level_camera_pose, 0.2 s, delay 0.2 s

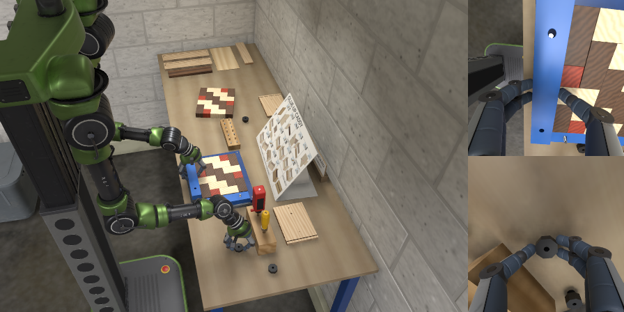R 21 1320 865, 0 100 0, -97 0 23, 31, tips 0 -24 145, 12 24 146, -12 23 146. L -180 1269 1198, 0 100 0, 97 0 22, 35, tips 0 26 145, 12 -26 146, -12 -26 146. Base. Camera 1345, 0 69 72, 100 0 0
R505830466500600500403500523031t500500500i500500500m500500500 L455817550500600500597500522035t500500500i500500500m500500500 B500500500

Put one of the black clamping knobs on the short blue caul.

R505830466500600500403500523010t500515495i500488496m500489497 L455818550500600500597500522020t500486496i500512497m500512497
